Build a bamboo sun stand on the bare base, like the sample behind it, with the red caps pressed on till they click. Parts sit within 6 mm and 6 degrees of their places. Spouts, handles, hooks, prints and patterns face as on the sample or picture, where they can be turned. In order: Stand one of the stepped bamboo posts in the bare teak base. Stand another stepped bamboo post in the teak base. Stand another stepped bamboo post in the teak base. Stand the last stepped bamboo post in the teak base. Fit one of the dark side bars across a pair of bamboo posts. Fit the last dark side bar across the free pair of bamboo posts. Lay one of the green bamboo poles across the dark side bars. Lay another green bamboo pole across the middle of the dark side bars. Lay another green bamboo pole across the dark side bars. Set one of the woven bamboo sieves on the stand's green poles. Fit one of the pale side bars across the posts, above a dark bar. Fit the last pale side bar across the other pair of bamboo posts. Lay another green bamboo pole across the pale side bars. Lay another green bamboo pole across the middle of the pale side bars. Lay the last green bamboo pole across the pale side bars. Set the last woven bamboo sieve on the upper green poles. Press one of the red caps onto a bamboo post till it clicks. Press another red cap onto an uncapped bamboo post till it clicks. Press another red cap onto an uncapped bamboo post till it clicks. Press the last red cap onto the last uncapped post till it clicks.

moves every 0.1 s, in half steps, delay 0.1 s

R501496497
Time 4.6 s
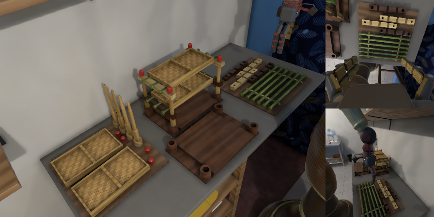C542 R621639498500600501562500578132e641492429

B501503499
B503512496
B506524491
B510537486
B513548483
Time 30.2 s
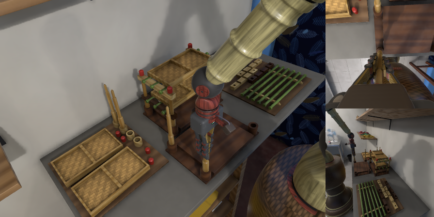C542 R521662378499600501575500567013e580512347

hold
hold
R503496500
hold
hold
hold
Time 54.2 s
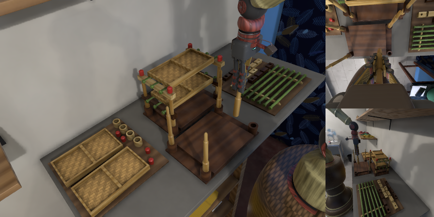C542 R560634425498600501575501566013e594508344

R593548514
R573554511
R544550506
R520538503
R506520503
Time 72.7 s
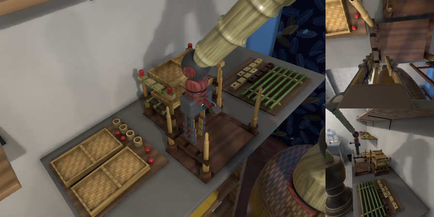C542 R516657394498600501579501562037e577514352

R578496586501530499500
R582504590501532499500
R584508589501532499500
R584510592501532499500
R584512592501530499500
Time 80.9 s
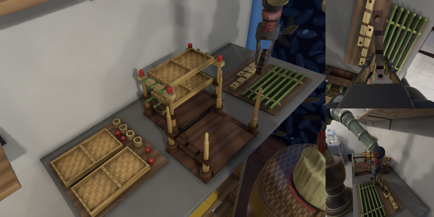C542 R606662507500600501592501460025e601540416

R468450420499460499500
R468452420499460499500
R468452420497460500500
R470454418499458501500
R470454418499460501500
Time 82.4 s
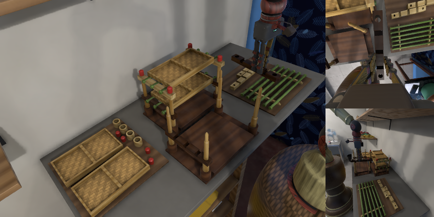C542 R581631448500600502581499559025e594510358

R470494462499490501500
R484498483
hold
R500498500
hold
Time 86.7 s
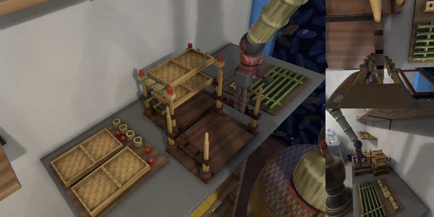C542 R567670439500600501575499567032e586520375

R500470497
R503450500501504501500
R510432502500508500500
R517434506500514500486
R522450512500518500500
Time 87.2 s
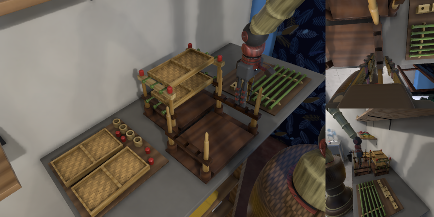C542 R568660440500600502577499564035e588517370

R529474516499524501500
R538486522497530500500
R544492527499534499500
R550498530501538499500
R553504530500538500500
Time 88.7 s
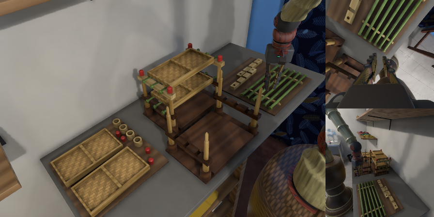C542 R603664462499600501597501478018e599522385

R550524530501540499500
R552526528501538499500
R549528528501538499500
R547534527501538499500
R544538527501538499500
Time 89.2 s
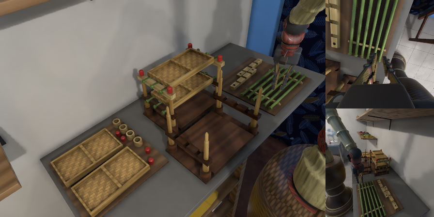C542 R616671470499600501584501446018e605528395

R542544524501536499500
R533550518501532499500
R521552511501522499500
R508544503500512500500
R501526499
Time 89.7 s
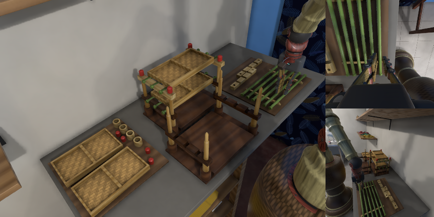C542 R624684476500600501568501426018e610537405

R500510497
R500498497
hold
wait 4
R499496496
hold
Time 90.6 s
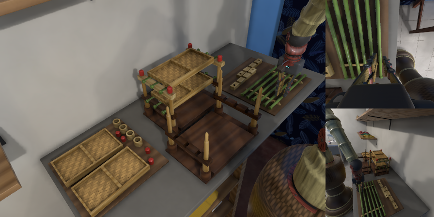C542 R624687476500600501567501426018e611539407

hold
hold
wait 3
R500508497
R500518497
R500524497
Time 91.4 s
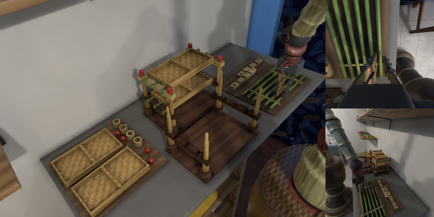C542 R624688475500600501567501426018e611539408

R501520499
R500516497
R500512497
R500506497
hold
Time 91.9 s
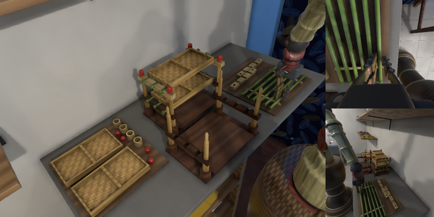C542 R624693475500600501567501426018e611543410

hold
R500496497501500499482
hold
hold
hold
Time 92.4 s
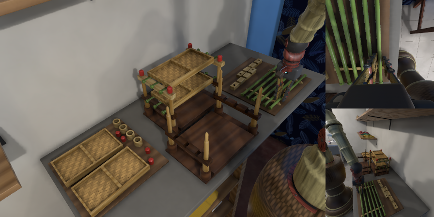C542 R624693475500600501567501426015e611543410

hold
hold
hold
hold
R499494499
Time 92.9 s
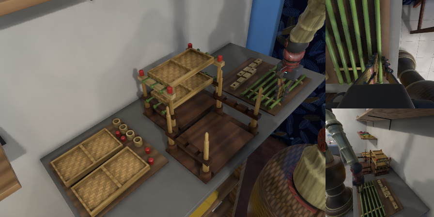C542 R624694475500600501567501426010e611543410

R499478499
R497458497
R489432491
R476416484
R453412470
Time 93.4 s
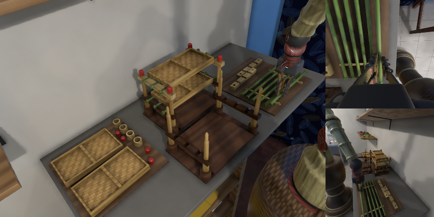C542 R623685475500600502567501426010e610538407

R435420460
R419432452
R414440449499498501500
R410450445
R408456444
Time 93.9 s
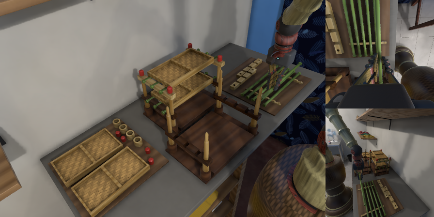C542 R605667464501600502568501426010e601525391

R406462441
R406466438
R406470435
R407474434
R409478429
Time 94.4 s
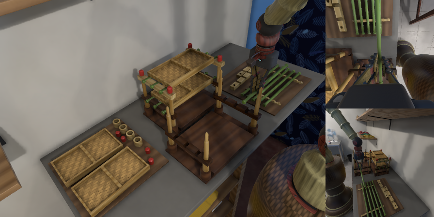C542 R582659450501600502568501426010e592518376

R412482427
R415486421
R419490417
R422494414
R423498413
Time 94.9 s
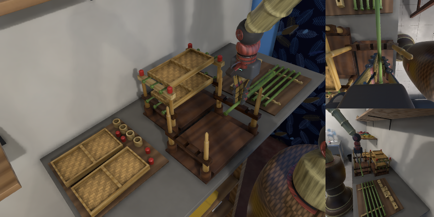C542 R560656431501600502568501426010e588514362

R425504411
R426508410
R428514412
R432522413499502501500
R436530420
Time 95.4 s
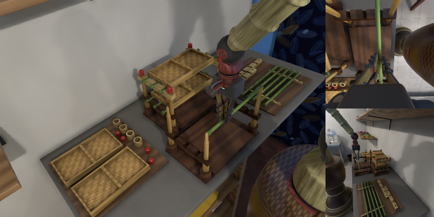C542 R541658409501600502568501426010e586513353

R441532429
R455528449
R470520468
R488510484
hold
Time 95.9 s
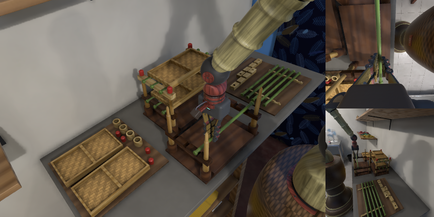C542 R529665396500600501567501426010e580515353

hold
hold
hold
hold
hold
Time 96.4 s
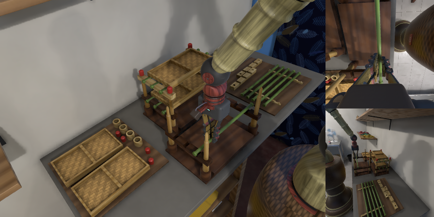C542 R529665395500600501567501426010e579515353

R504498502
hold
hold
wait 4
R503508503500502500500
R503518506e485512514
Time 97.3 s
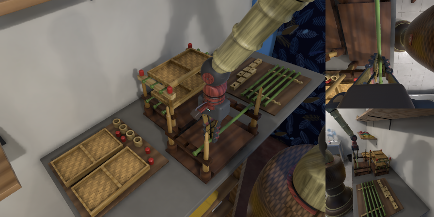C542 R529666396500600501567501426010e579515353

R504522504e484514515
R501518501499500501510
R503508500500500503508
hold
hold
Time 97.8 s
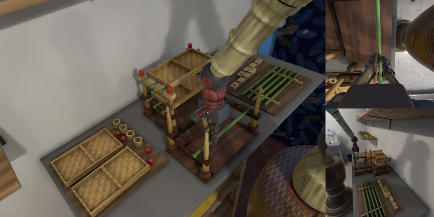C542 R529670396499600500566501425011e576517356

hold
hold
hold
hold
R503478500500500500506
R504458502
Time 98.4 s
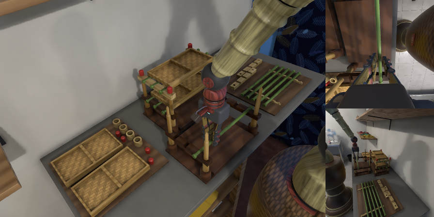C542 R529670396499600501566501425019e577517356

R510436507
R521430519
R537438545
R553456568499500499494
R568478584
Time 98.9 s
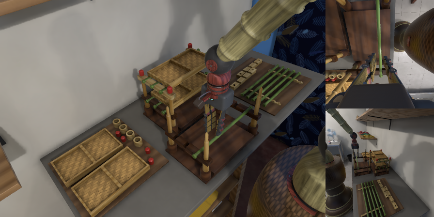C542 R533657400499600501566502425024e585513349

R575492591
R579502593
R579506593
R579512590
R581514589
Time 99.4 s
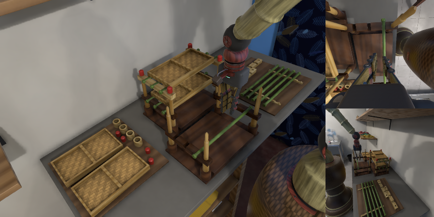C542 R550655422499600499566500425017e587513357

R582518590
R584520589
R584522586
R584522583
R584524583
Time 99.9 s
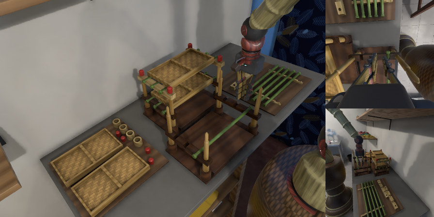C542 R570659444499600500566500425017e589517372

R585526582
R584530580503498497500
R585532579
R584532577
R584534577
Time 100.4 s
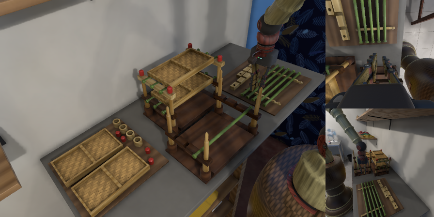C542 R591666465499600500567500426017e595525390

R581540575
R579546572
R568556560
R552560544
R529556522
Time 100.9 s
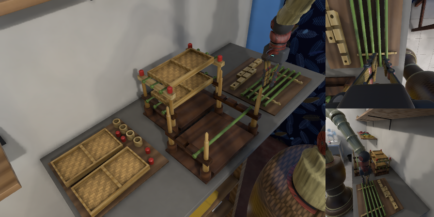C542 R610677484500600500567500426017e603537407

R510542507
R501522499
hold
R501498499
hold
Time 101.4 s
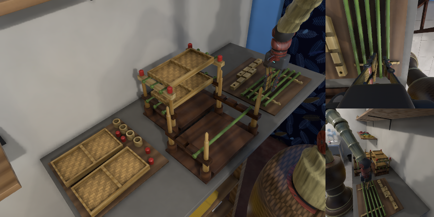C542 R614686487500600501567500426017e606543413

hold
hold
hold
R497496494
hold
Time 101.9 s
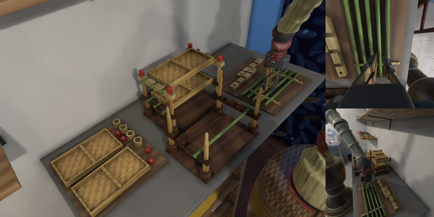C542 R614687487500600501567500426017e606543413

hold
hold
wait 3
R500506497
R500516497
R500524494
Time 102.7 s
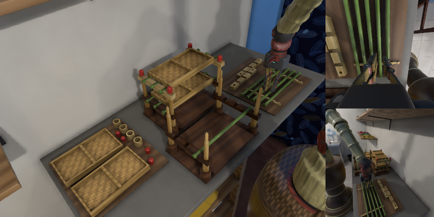C542 R614687487500600501567500426017e605543413

R500520497
R500518497
R499512499501500501500
R500506497
R500500497
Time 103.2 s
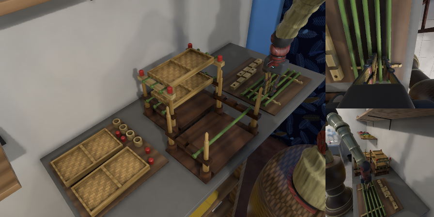C542 R614693486500600501567500426017e606546416

hold
R500496497500500500482
hold
hold
hold
hold
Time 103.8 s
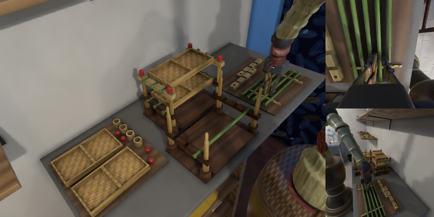C542 R614693486500600501567501426014e606547416

hold
hold
hold
R500494497
R500480497
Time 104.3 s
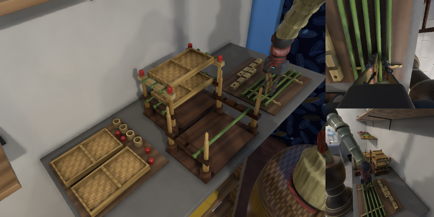C542 R614693486500600501567501426010e606547416

R499458496
R490432490
R479414481
R461410465
R445418450
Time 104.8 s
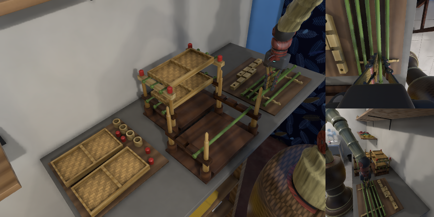C542 R612682485500600501567501426010e605539410

R430432437
R424442434
R420450433
R419458428
R417462427
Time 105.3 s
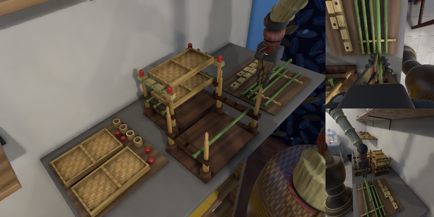C542 R596666471500600502567501426010e596526393

R416468425
R414472427
R413476425
R413480425
R413484422
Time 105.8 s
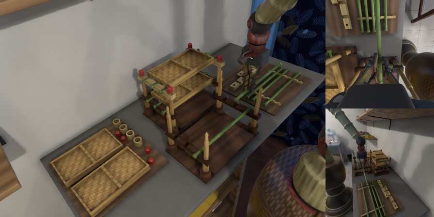C542 R575659453500600502567501426010e589519377

R413488422
R413490422
R412492424
R413496425
R413502425499502501500
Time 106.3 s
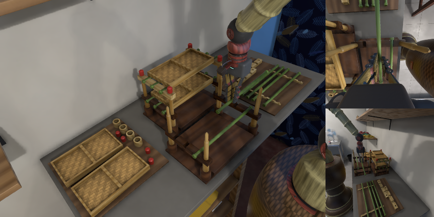C542 R553656434500600502567501426010e585515365

R415508424
R415516424
R419522425
R424528431
R432532440
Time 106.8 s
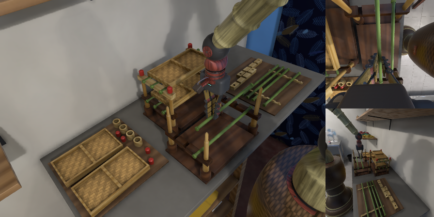C542 R532659416501600502566501425010e579515360

R449526455
R468518469
R488508484
hold
R503498500
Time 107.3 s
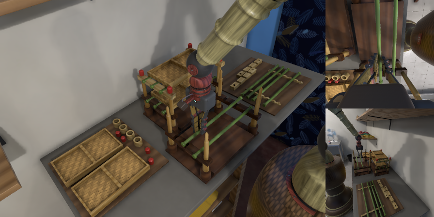C542 R520665406500600501566501425010e572517360

hold
hold
hold
hold
R504498502
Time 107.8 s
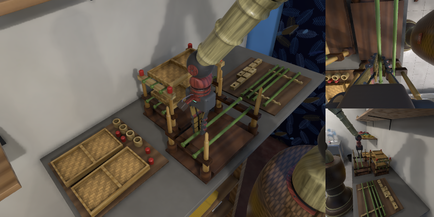C542 R520665406500600501566501425010e572517360

hold
hold
hold
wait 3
R503508503
R503520503500498500500
